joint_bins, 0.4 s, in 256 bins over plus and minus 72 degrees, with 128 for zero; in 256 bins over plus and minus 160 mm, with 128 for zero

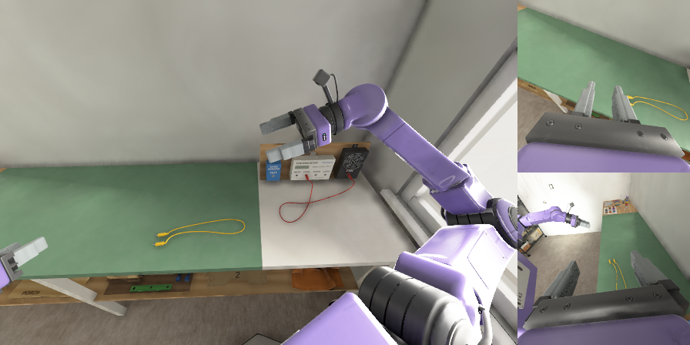R joints 140 95 73 122 125 69 -58, 416 -228 451, 38 87 -32, 92 -38 7, 94. L joints 108 95 80 133 47 54 25, 527 317 281, 84 -17 -52, -20 -98 0, 34. Torso joints 736. Base. Head -29 41. Camera 123 -41 660, 66 -36 -66, -48 -88 0

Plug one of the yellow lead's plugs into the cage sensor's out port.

94 91 145 102 108 121 133 255 128 128 128 128 128 128 128 91 127 128 128 128 128 128
